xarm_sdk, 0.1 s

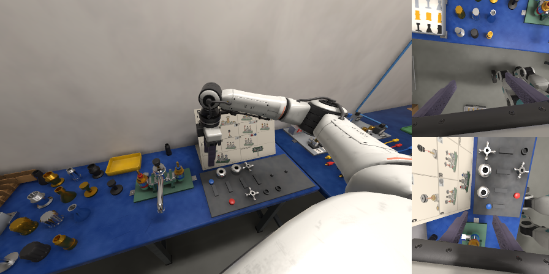R 465 -241 151, 0 0 -100, -95 31 0, 64. L 320 360 311, 0 0 -100, 0 -100 0, 128. Base. Head -30 40. Camera 144 -42 572, 66 -38 -64, -50 -87 0
right.set_servo_cartesian([464.8, -241.5, 150.7, -179.7, 0.0, -108.3])
right.set_gripper_position(428)
left.set_servo_cartesian([319.6, 359.8, 311.4, 179.9, 0.0, 0.1])
left.set_gripper_position(850)
base.move(0.0, 0.0, 0.0)
head.move(-29.9, 40.1)

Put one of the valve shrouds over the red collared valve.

right.set_servo_cartesian([458.9, -257.7, 140.7, -179.7, 0.0, -84.8])
left.set_servo_cartesian([319.4, 359.6, 311.7, 180.0, 0.0, 0.1])
head.move(-29.7, 40.0)
